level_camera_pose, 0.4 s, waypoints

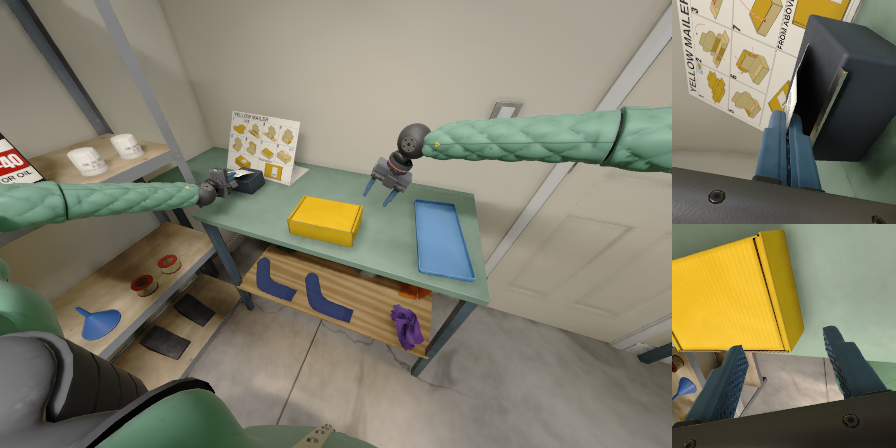R 131 422 600, -36 93 11, 89 38 -27, 63. L -456 501 884, 14 17 97, -6 98 -17, 0. Base. Head 17 41. Camera 1448, 0 67 74, 100 0 0
R533606400464593511589538473063 L386625471514517597494598483000 B500500500 E500500

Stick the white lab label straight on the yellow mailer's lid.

L397613461513517598494598484000
